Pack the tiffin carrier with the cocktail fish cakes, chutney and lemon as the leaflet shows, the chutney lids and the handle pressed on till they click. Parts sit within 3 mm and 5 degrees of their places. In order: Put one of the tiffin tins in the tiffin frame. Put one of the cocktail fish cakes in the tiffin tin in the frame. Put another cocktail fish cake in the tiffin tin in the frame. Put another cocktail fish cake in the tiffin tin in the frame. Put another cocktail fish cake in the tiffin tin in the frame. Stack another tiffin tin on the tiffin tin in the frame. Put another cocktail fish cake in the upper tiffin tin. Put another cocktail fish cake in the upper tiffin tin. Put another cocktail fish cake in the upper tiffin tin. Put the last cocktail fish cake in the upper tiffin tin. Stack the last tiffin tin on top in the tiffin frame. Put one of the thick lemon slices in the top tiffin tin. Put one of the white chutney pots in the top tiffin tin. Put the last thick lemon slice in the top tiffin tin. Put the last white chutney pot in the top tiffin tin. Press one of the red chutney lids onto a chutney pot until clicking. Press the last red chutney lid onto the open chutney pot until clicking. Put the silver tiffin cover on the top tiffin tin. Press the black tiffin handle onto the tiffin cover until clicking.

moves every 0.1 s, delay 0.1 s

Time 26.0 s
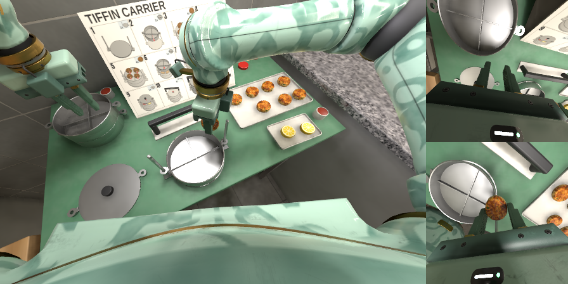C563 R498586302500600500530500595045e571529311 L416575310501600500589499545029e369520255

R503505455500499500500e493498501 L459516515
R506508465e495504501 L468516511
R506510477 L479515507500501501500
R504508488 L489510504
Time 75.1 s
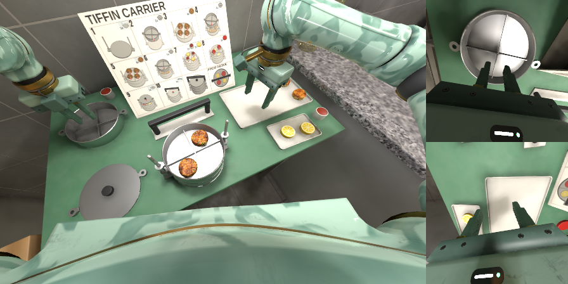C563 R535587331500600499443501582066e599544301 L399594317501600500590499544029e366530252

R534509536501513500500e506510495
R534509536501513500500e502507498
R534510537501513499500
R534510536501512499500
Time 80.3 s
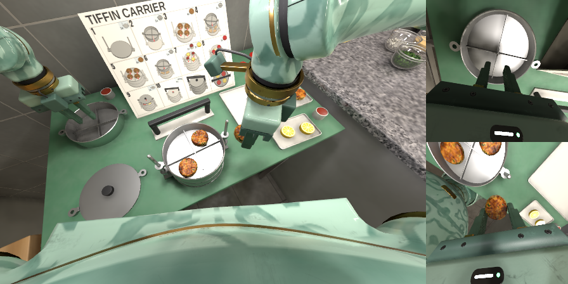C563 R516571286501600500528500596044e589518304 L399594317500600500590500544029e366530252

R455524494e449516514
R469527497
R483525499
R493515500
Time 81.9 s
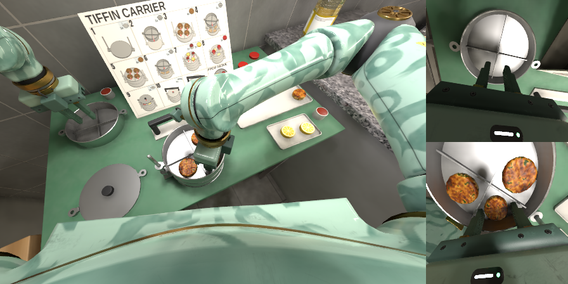C563 R499597284500600500529500596058e566536312 L399594317501600500590499544029e366530252

hold
hold
R500485499
R500470500
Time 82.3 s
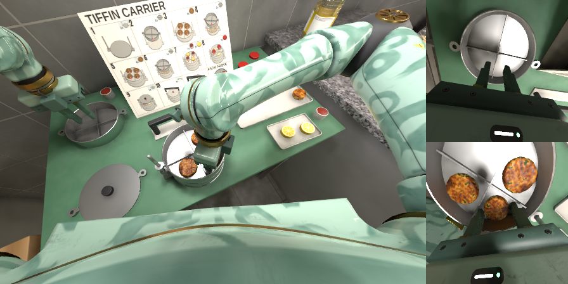C563 R499596283500600499529501596058e566537311 L399594316501600500590499544029e366530252

R501461500
R502456501500499499500
R506452504e511466494
R512451509499498500508
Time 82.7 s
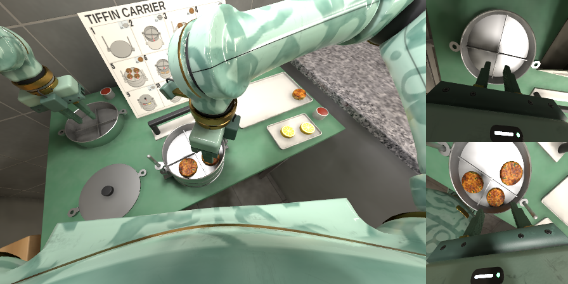C563 R499580284500600500528500596058e567522310 L399594317501600500590499544029e366530252

R521457517
R529466524500498499500
R535477529
R539488533500499499500
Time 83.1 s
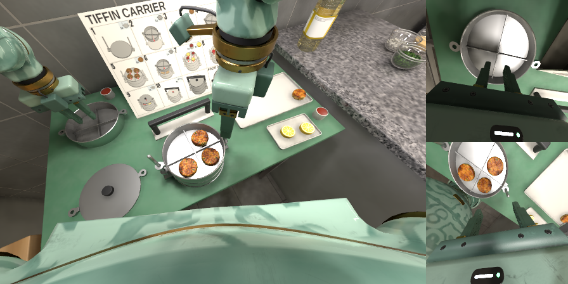C563 R510561293500600499525501597066e579512306 L399594317501600500590499544029e366530252

R542497534500498499500e541515488
R542505534500498499500e538520488
R541510534500498499500e535521487
R541514534e531524487
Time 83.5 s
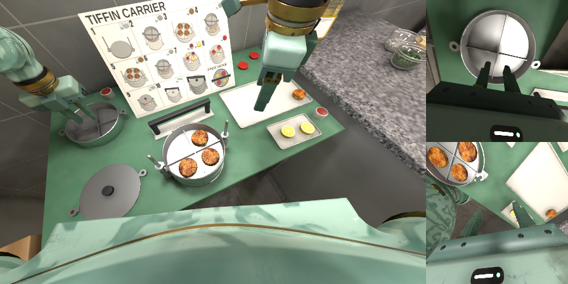C563 R527560308500600499522501597066e596517300 L399594317501600500590499544029e366530252

R541517534501499499500
R540520533501498499500
R539522532500498499500
R539523532500498499500
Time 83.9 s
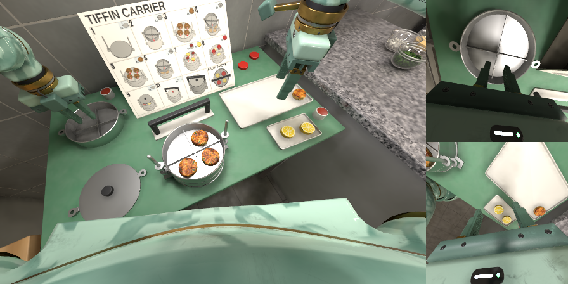C563 R545568322500600499520501598066e608527294 L399594317501600500590499544029e366530252

R538525531
R538526531501499499500
R537528530501498499500
R537529530501498500500
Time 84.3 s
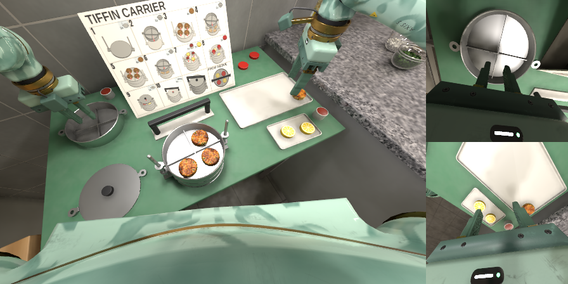C563 R561578336500600499517501598066e614536290 L399594317501600500590499544029e366530252

R536530529
R535532528501499499500
R534534527501498499500
R532534525501498499500
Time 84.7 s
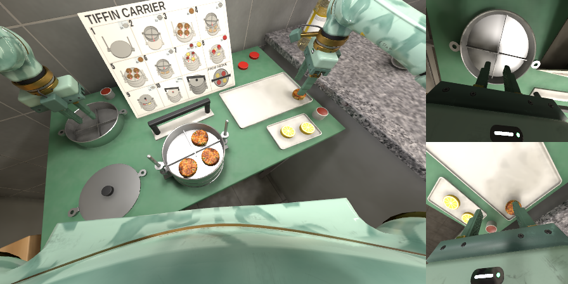C563 R576592349499600499515501599066e615545288 L399594317501600500590499544029e366530252

R525530519501498499500
R517525512
R508515506
R503505502
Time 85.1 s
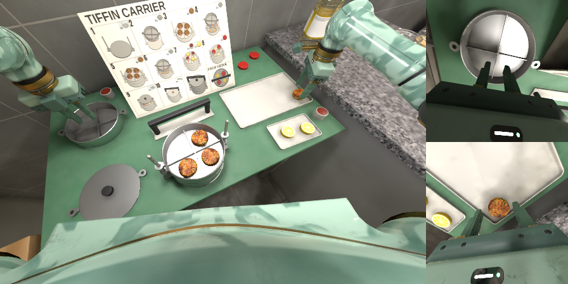C563 R585603356500600499512501599066e612551289 L399594317501600500590499544029e366530252

hold
hold
hold
hold
R501505499
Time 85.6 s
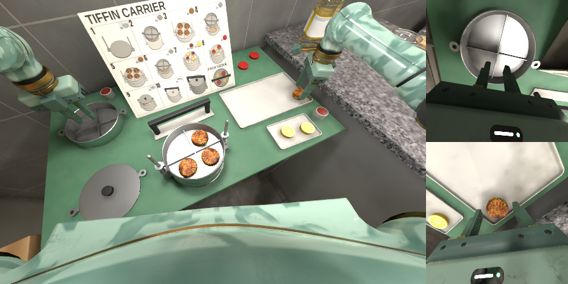C563 R586604356500600499512501599066e612552289 L399594317501600500590499544029e366530252

R501511499500500500497
R500512499
R500509500500500500497
R500505500
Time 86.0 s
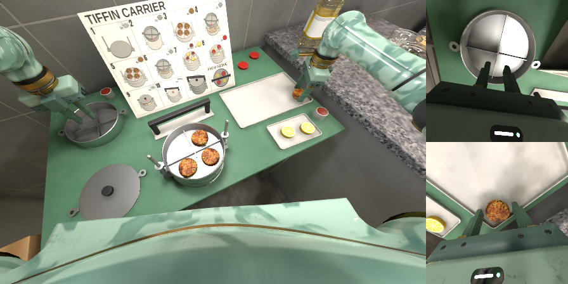C563 R586608356500600499512501599060e612554289 L399594317501600500590499544029e366530252

R499501499500500500497
hold
R500499500500500500497
hold
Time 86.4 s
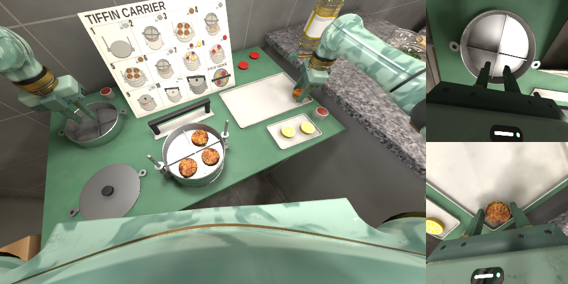C563 R586609356500600499513501599054e612554289 L399594317501600500590499544029e366530252

R500499500500500500497
hold
R500500499500500500497
hold
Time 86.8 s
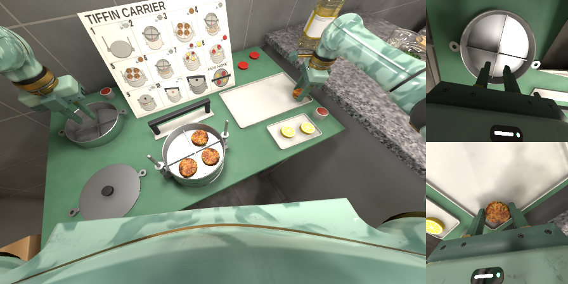C563 R586609356500600499513501599051e611554289 L399594317501600500590499544029e366530252

hold
R498485499
R493471498500500500497
R478471493500501500500
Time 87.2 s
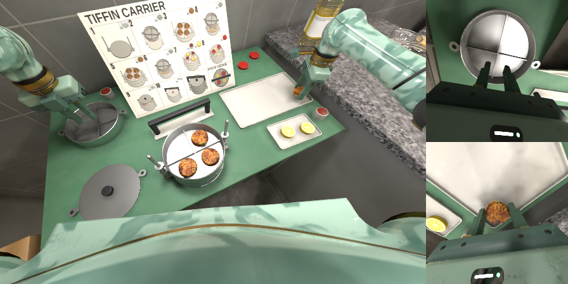C563 R585605356500600499513501599049e612553289 L399594316501600500590499544029e366530251

R462478489500502500500
R453482487500502500500
R451485485500502500497
R452488483500502500500
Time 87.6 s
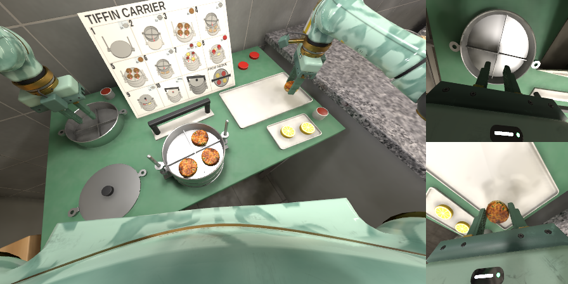C563 R571596352500600500515500599048e610549292 L399594317501600500590499544029e366530252

R451489481499502500500
R451489480499502500500
R452490480
R453491478500502501497e479495514
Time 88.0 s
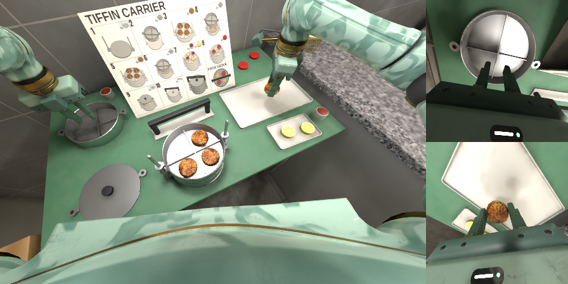C563 R547590343501600500518500598046e603545298 L399594317500600500590499544029e366530252

R454491477e477495514
R454491476500502500500e475492514
R455492474499502500500
R455493473499502501500
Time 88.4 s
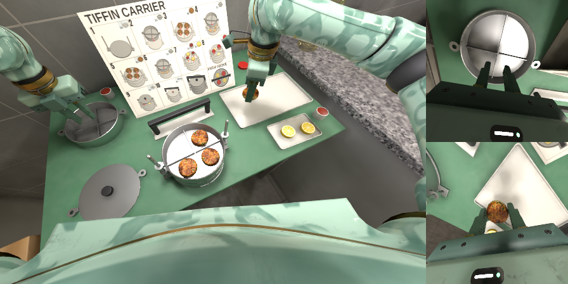C563 R529587335501600500521500598045e593541304 L399594316500600500590500544029e366530251

R456493472500502501500
R458493471
R458494470500501500500
R458495468500502500500e464492507
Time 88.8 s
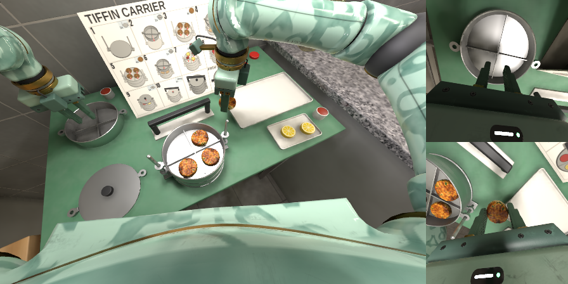C563 R507584321501600500524500597045e580536309 L399594316500600500590500544029e366530252

R460495467500502501500
R461496466499502501500
R461497465
R462499465500502501500
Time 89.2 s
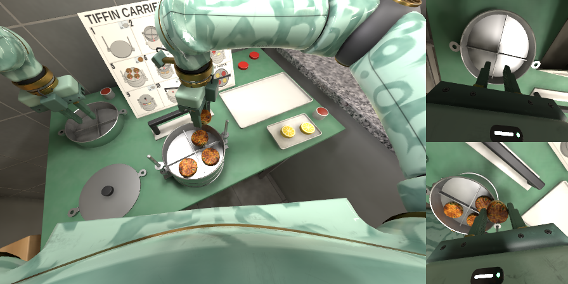C563 R489582306501600499527500596045e562532312 L399594317500600500590500544029e366530252

R465502466e461497496
R473505472500501501500e469503496
R482508480e479506497
R491506490e489505498
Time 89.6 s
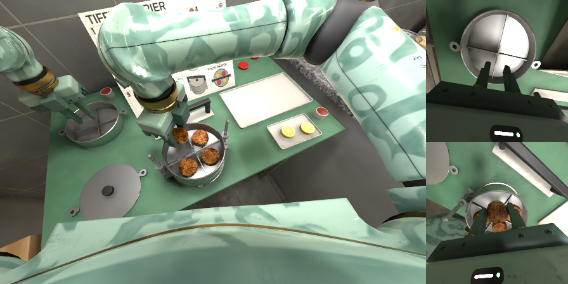C563 R475584293501600500529500596045e546530310 L399594317501600500590499544029e367530252

hold
R501499500500501500500
hold
hold
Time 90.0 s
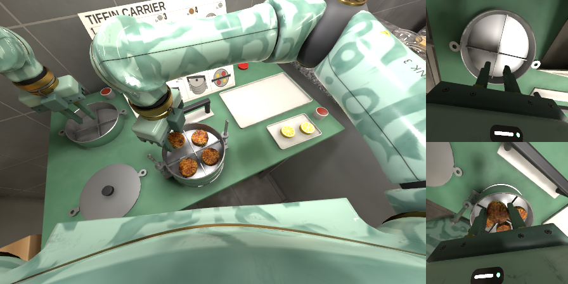C563 R473585291501600500530500595045e543531310 L399594317501600500590499544029e366530252

hold
hold
R500509499
R500519499
R500523499
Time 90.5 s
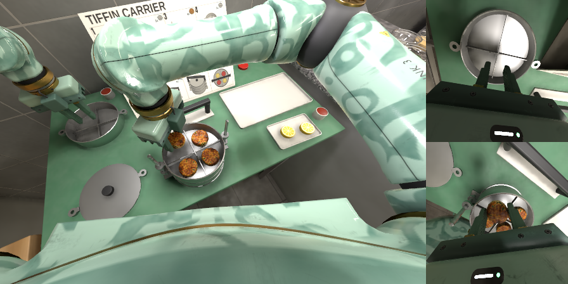C563 R473587291501600500530500595045e543532310 L399594317501600500590499544029e366530252

R500522499500499501500
R501517500
R501509500500500500514
R500503499
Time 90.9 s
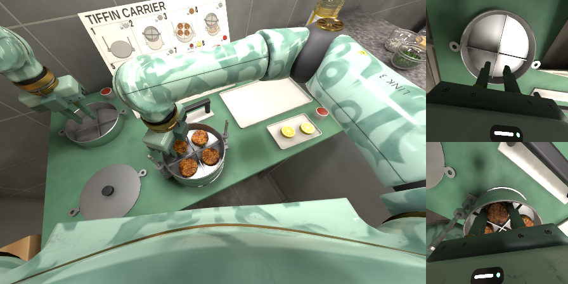C563 R474596291500600499529501596045e544539310 L399594317501600500590499544029e366530252

R500501499
hold
hold
hold
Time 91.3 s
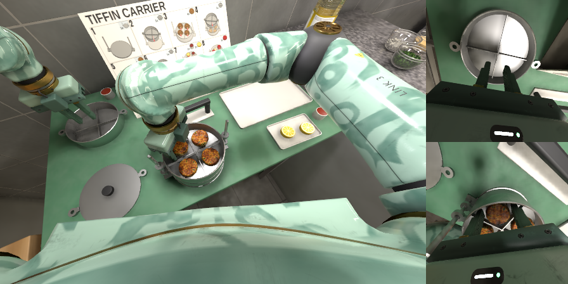C563 R474597291500600499529501596059e543540310 L399594317501600500590499544029e366530252

R500486499e501493501 L500509499
R500471499e500482501 L500519499
R500460500 L500523500
R500454499 L500523500
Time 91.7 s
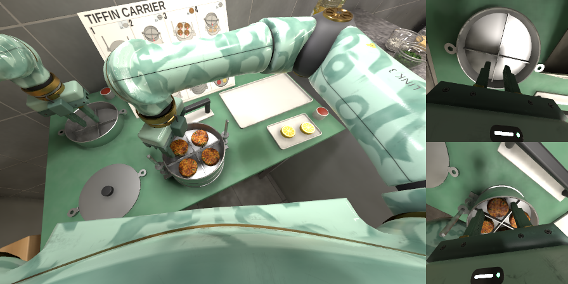C563 R474589291500600499529501596059e544536310 L399599316501600500590500544029e367531252

R500454499 L500519499
R500460499 L500514499
R501477499 L500508499
R501492500
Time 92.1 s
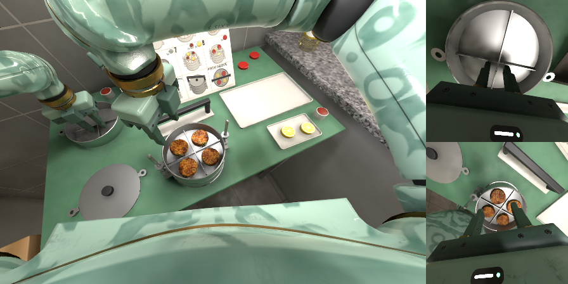C563 R473571291500600499529501596059e544520309 L399607317501600500590500544029e367534253

R500499500
L501499500500500500471
hold
L500499500
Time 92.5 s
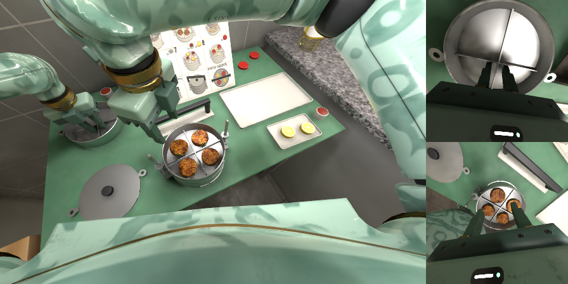C563 R474570291500600499529501596059e544518308 L399608316501600500590499544008e367535253

hold
hold
hold
R514494503500501500503e515501503 L500485500
R529488506 L501470500
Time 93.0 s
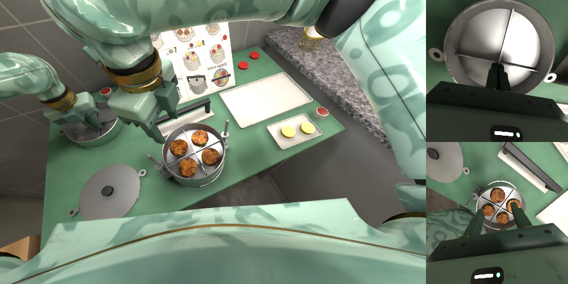C563 R474569291500600499529501596060e544518308 L399607316501600500590500544003e367535253

R542491508500502500500 L504458500
R550498510500503500500 L507452501
R553503510e555506500 L514452502500499500500
R554505511500502499500e555511497 L522454503
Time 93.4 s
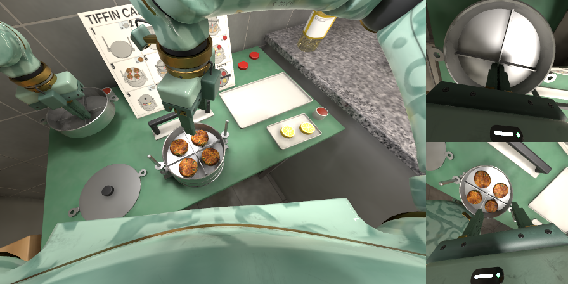C563 R493567296499600499533501595062e561518310 L401589317501600500590499544003e367530252

R554508511500503499500 L529458503
R553510510 L535463503500500501500e513474517
R553511510500502499500 L541468501
R553513510500503499500 L545472499
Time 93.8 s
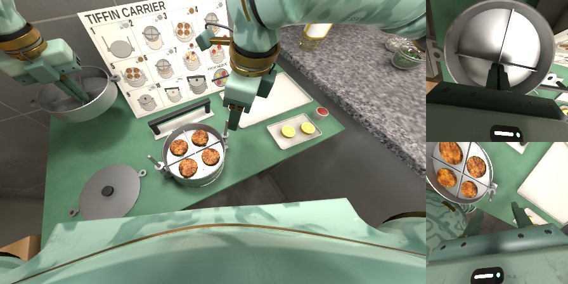C563 R516571301499600500536501593062e586523306 L414572318500600500589500545003e371521258

R552516511500503499500 L546478498
R551517511500502499500e545521472 L547482496500499499500
R549520510500502499500 L548487492
R548523509500503499500 L548489489
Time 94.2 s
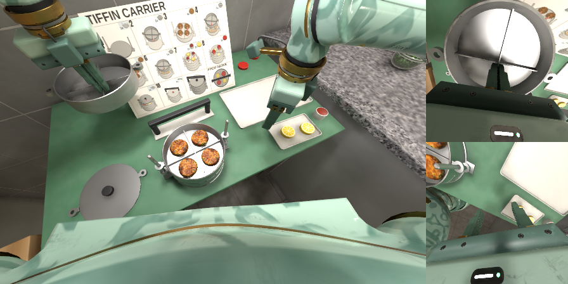C563 R539578306500600500539501592062e608531295 L435564317500600500589500546003e379511267

R547526509500503499500 L548493486501500500500
R544530509500502500500 L548496484
R539535508500502500500 L547499481
R532538507500503499500 L545502479
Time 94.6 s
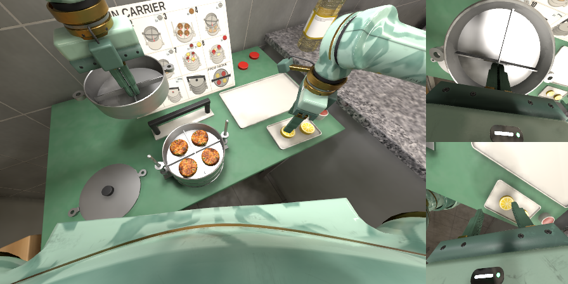C563 R559591310499600499543501590062e622540280 L456562310499600500589500546003e390503276

R520535504 L543506477500499499500
R509528502501501500500 L541510475
R503515500501501500500 L538516475
R501505499 L533521476
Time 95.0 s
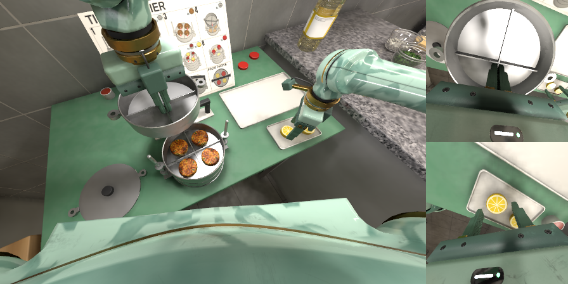C563 R566604312500600499545501589062e627546273 L473565301499600500588500547003e403498283

L523522482
L512520489
R499499500 L504511495
L501503499
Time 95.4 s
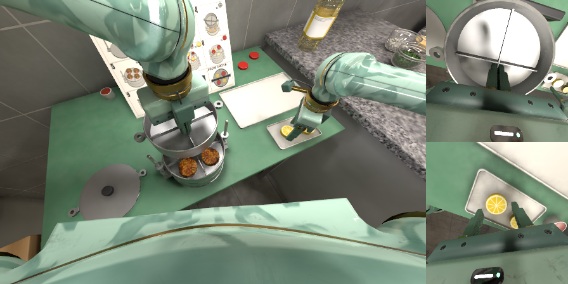C563 R566606311500600499545501589062e627546272 L483575293500600500588500547003e414500289

hold
hold
L506499488
L512499477
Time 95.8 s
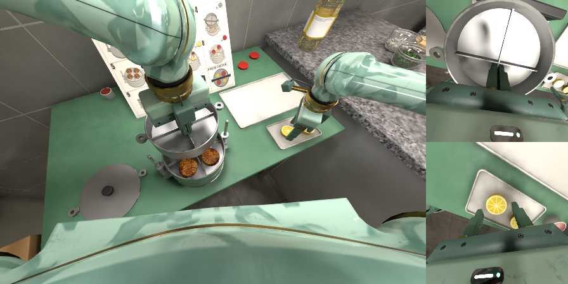C563 R566606312500600499545501589062e627546272 L484576293500600500588500547003e414501289

L512499477e516496502
L509499483
L504500492
L501501497
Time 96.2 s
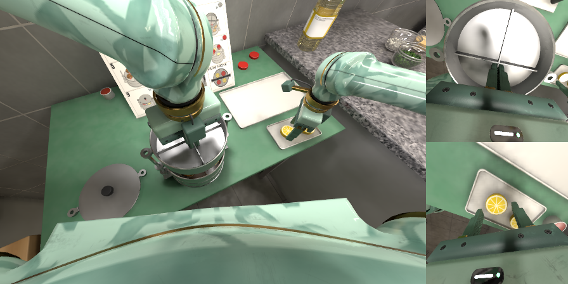C563 R566605311500600499545501589062e627546272 L488576284500600500588500547003e419498290

L500504499
L500505500
L500507499
L500510499
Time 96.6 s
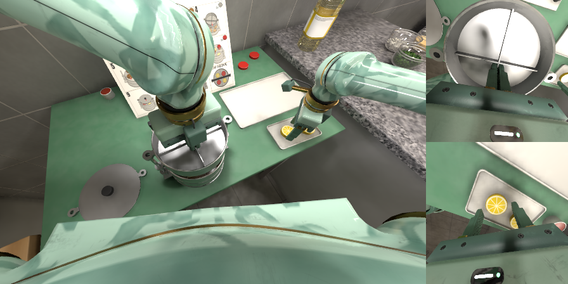C563 R566605312500600499545500589062e627546272 L489578284500600500588500547003e420499290

L500513500
L500515500
L500512499
L500508499501500500523
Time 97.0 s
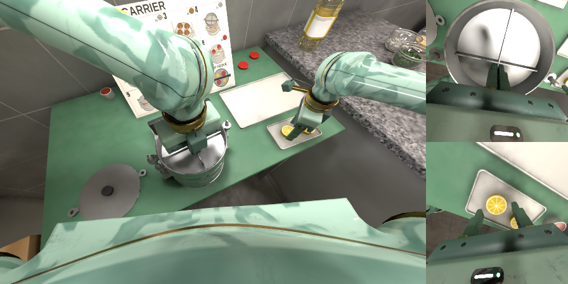C563 R566605311500600499545501589062e627546272 L489585284500600500588500547003e422503293

hold
hold
L499500500
hold
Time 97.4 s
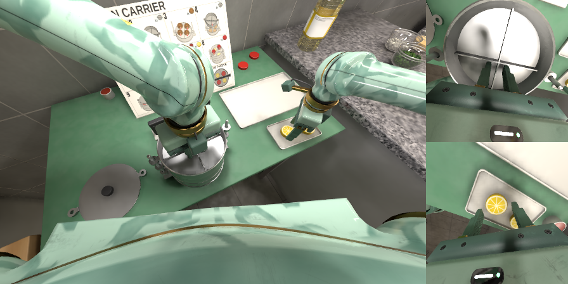C563 R566605312500600499545500589062e627546272 L489586284500600501588500547026e422504293

hold
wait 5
R500503500 L500485499499500500500
R500507500500500500497 L500470500
R499508500 L500461500
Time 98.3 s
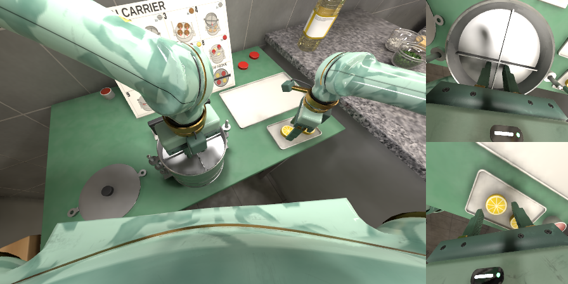C563 R566606312500600499545501589062e627547272 L488584284500600500588500547026e421502292

R499507500500500500497 L500461499
R500504499 L500476499
R500501499500500500497 L500492500
L500499500
